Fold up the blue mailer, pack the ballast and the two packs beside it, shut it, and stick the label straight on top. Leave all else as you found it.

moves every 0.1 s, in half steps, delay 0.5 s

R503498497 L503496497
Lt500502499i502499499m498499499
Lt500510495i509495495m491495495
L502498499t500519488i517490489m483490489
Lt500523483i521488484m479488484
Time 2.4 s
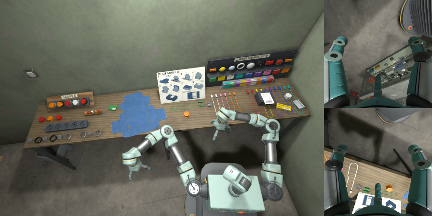C557 R571811391500600500400500506142t500418647i571541647m429541647e637763371 L424812327500600500600500495142t500582647i571459647m429459647e476768370

Lt500518485i517490486m483490486
hold
Lt500503497
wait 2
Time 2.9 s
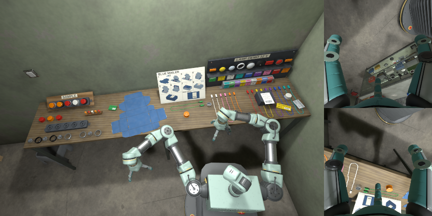C557 R571811391500600500400500506142t500418647i571541647m429541647e637763371 L424812327500600500600500495142t500600636i586450637m414450637e476768370

Rt500498499i502501499m498501499
Rt500490495i509505495m491505495
Rt500481488i518510489m482510489
Rt500476483i521512484m479512484
Rt500481485i517510486m483510486
Rt500491491
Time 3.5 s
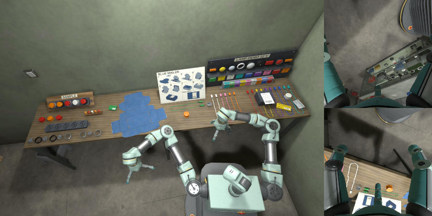C557 R571811391500600500400500506142t500418646i571541647m429541647e637763371 L424812327500600500600500495142t500609627i596445628m404445628e476768370

hold
hold
hold
B500502500
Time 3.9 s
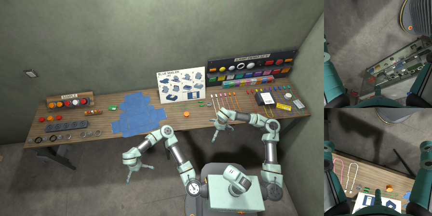C557 R571811391500600500400500506142t500393630i591553633m409553633e637763371 L424812327500600500600500495142t500609627i596445628m404445628e476768370

B500506501
B501512502
B502519503
R496498498 B502526503
L496500498 B502532504
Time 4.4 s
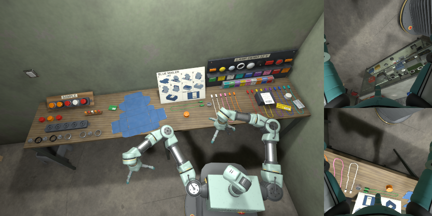C557 R571811391500600500400500506142t500392627i596555629m404555629e637763371 L424812327500600500600500495142t500609627i596445628m404445628e476768370

B502538505
B503543506
B503548506
B503552507
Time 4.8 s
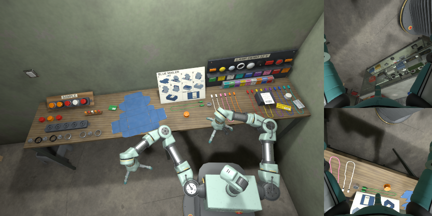C557 R563811392500600500400500505142t500392627i596555629m404555629e629763372 L417812327500600500600500495142t500609627i596445628m404445628e468768370

B503556508
B504560508
B504563508
B504565509
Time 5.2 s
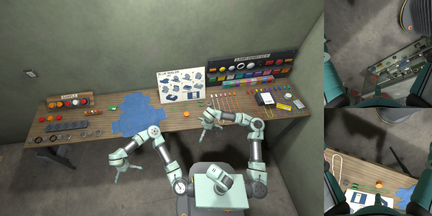C557 R544811394500600500400500503142t500392627i596555629m404555629e610763375 L398812326500600500600500497142t500609627i596445628m404445628e449768370

B504567509
B504568509
B504568509
B504568510
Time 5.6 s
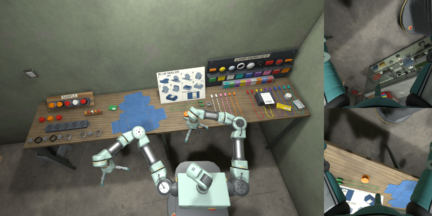C557 R516811396500600500400500501142t500392627i596555629m404555629e583763379 L372812325500600500600500499142t500609627i596445628m404445628e423768370

B504568509
B504566509
B504564509
B504561509
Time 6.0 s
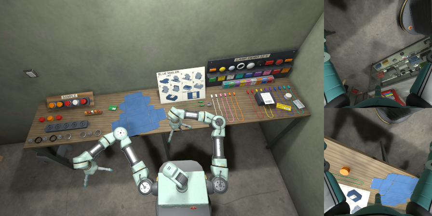C557 R485811398500600500400500498142t500392627i596555629m404555629e553763382 L343812323500600500600500502142t500609627i596445628m404445628e392768369

B504559508
B503555507
B503550506
B503545506
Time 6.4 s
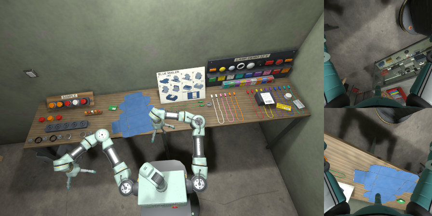C557 R454811399500600500400500496142t500392627i596555629m404555629e522763385 L314812320500600500600500505142t500609627i596445628m404445628e362768368

B503541506
B502535505
B502529504
B501523503
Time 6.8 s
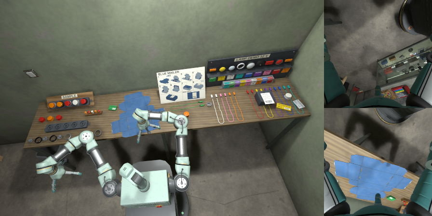C557 R428811399500600500400500493142t500392627i596555629m404555629e497763386 L290812317500600500600500507142t500609627i596445628m404445628e337767366

B501517502
B501510501
hold
hold
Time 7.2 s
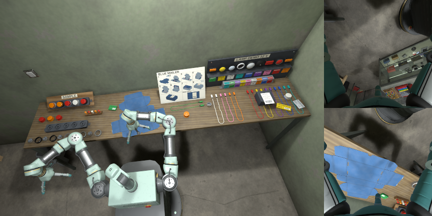C557 R411811398500600500400500492142t500392627i596555629m404555629e481763387 L274812315500600500600500508142t500609627i596445628m404445628e321767364

hold
hold
hold
hold
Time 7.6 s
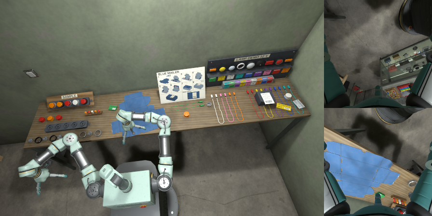C557 R406811398500600500400500492142t500392627i596555629m404555629e475763387 L269812314500600500600500509142t500609627i596445628m404445628e316767364

hold
hold
R506498501t500501501i499499501m501499501 Lt500499501i499501501m501501501
R513500516503498503500t500502502i497498502m503498502 Lt500498502i497502503m503502503
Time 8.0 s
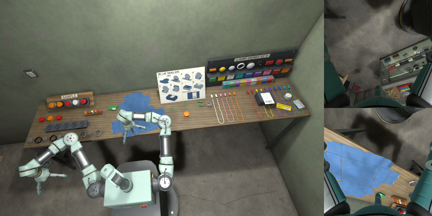C557 R406811398500600500400500492142t500392627i596555629m404555629e475763387 L270812314500600500600500509142t500609627i596445628m404445628e315768364

R519502533505496506500t500508505i490494508m510494508 Lt500492506i489506509m511506509
R527502550508494509500t500505504i496498502m504498502 Lt500496503i496502503m504502503
R531502555509494511500t500505504i496498502m504498502 Lt500493505i494503503m506503503
R532504556510494510500t500502503i497499501m503499501 Lt500495504i499501499m501500499
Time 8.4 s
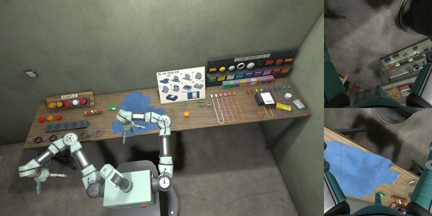C557 R406811398500600500400500492142t500392627i596555629m404555629e475763387 L270812314500600500600500509142t500609627i596445629m404445629e315768364

R532506556510494510500t500507506i496498503m504498503 Lt500495504i495503503m505503503
R531506555510494510500t500504503i496497503m504497503 Lt500496503
R532506556509494511500t500505504i493496506m507496506 Lt500492506i493504506m507504506
R531506555509494511500t500504503i495497504m505497504 Lt500496503i496503504m505503504
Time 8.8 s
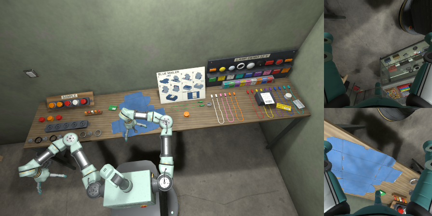C557 R409812405496600503401496489142t500398632i589551634m411551634e480764387 L270812314500600500600500509142t500603632i589449634m411449634e315768364

R532508556509494511500t500507506i493496506m507496506 Lt500494505i493504506m505503504
R531508555510494510500t500504503i495497503m505497503 Li495503504m505503504
R531508555510494510500t500508504i495497503m505497503 Lt500493505i494503504m508505506
R533508553510494510500t500505503i495497503m505497503 Lt500495503i494503504m504503503
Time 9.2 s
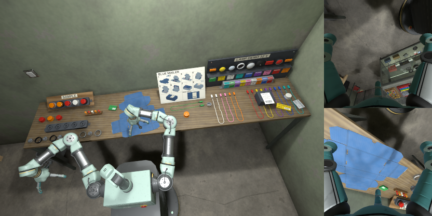C557 R414813415490599508402491485142t500403637i584548637m416548637e486767387 L270812314500600500600500509142t500596637i583452637m416452637e315768364

R534510555509496511500t500508504i494496504m506496504 Lt500492504i494503503m505503503
R532514556509496511500t500506502i500500501m500500501 Lt500491502i495503502m505503502
R532516556509494511500t500507502i490494504m510494504 Lt500494502i495503502m508504502
R532518556510494510500t500498499i499500501m501499501 Lt500493501i496503501m508504502
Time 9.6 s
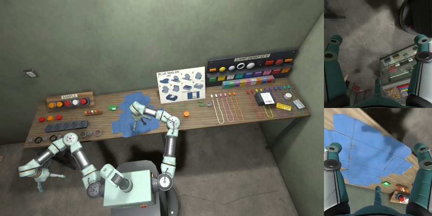C557 R419815425484598512403486481142t500410642i577544642m423544642e491770388 L270812314500600500600500509142t500590643i577456643m423455643e315768364

R532518556510494510500t500505500i492496501m508496501 Lt500494500i495503500
R532516556510494510500t500508501i496498500 Lt500494500m504503500
R532518556509494511500t500513501i493496500m507496500 Lt500495500i493504500m503502500
R531518557510494512500t500507501i497498501m503498501 Lt500494500i496502500m503502500
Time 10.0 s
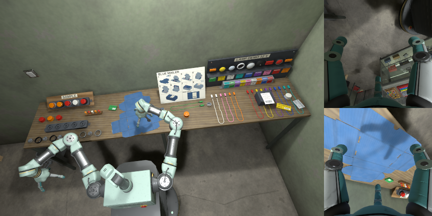C557 R423817435478596516404481477142t500419646i573542645m427542645e495775388 L270812314500600500600500509142t500579646i570459646m430460646e315768364

R531520557510494512500t500508502i485491503m515491503 Li493504500m506504500
R532518559510494510500t500500499i495497500m504498500 Lt500494500i496502500m504502500
R532518559510494510500t500506499i493496499m507496499 Lt500493500i493504500m506503500
R532518559510496510500t500506499i496498498m504498498 Lt500493500
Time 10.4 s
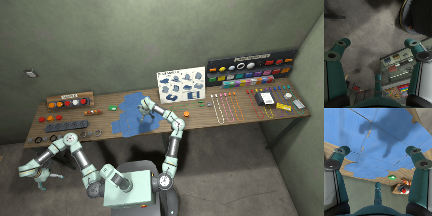C557 R428820445471594520407478473132t500427647i565537647m436537647e498779388 L270812314500600500600500509130t500572647i564463647m437464647e315768364

R531520557509494511500t500508500i497498499m504498499 Lt500494500i493504500m506504500
R532522559509494511500t500508500i497498500m503498500 Lt500495500m508505500
R529520556509494511500t500501500i496498500m504498500 Lt500496500i496503500m503502500
R521514539t500500499 Lt500501500i497502500m504502500
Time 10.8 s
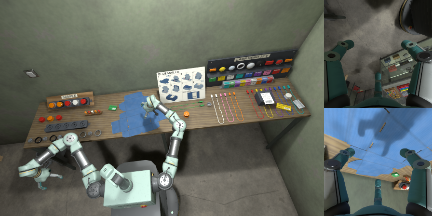C557 R433824455465590524409473468114t500433647i555532648m444532648e499784388 L270812314500600500600500509116t500564647i558467647m442466647e315768364

Rt500501500 Lt500501500
Rt500501500i498499500m502499500 Lt500499500
Rt500508500i489494499m511493499 Lt500496500i492504500m506504500
Rt500502500i500500499m500500499 Lt500488500i483510499m516509499
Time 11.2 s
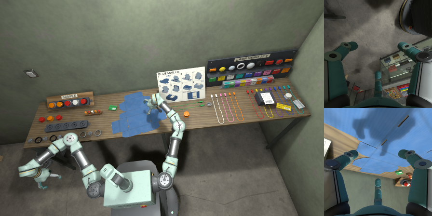C557 R437828465458587527412469463101t500442647i551529647m449529647e497788389 L270812314500600500600500509101t500557647i551471647m449471647e315768364

Ri502501500m497501500 Lt500498500i497501500m503502500
Lt500503500i506496500m495497500
hold
R505496493 L503494497
